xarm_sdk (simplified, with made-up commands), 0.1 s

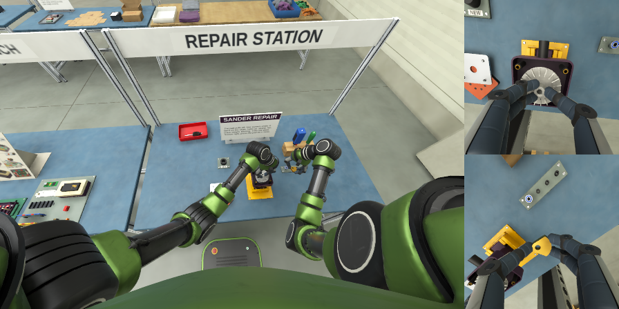R 471 -354 174, -1 -2 -100, -56 -83 2, 21, tips 0 -21 145, 12 18 146, -12 17 146. L 457 -195 160, 0 5 -100, 2 -100 -5, 7, tips 0 12 145, 12 -12 146, -12 -13 146. Base. Head -4 58. Camera 103 -7 944, 53 -4 -85, -7 -100 0
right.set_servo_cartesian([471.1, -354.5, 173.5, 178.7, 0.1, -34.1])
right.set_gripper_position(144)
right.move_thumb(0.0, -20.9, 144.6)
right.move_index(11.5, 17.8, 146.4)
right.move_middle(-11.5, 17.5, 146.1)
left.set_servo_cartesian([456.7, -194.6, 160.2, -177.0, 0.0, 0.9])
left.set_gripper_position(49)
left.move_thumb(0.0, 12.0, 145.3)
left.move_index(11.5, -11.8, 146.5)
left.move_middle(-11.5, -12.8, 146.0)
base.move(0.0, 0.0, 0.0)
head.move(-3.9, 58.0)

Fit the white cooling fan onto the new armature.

right.set_servo_cartesian([470.7, -354.1, 174.0, 178.6, 0.1, -34.1])
right.set_gripper_position(44)
right.move_thumb(0.0, -4.7, 138.6)
right.move_index(11.5, 1.0, 139.6)
right.move_middle(-11.5, 4.8, 141.4)
left.set_servo_cartesian([455.9, -193.5, 144.4, -177.0, 0.0, 0.9])
left.set_gripper_position(0)
left.move_thumb(0.0, 6.1, 143.2)
left.move_index(11.5, -6.3, 144.6)
left.move_middle(-11.5, -8.5, 144.8)
head.move(-4.0, 58.1)
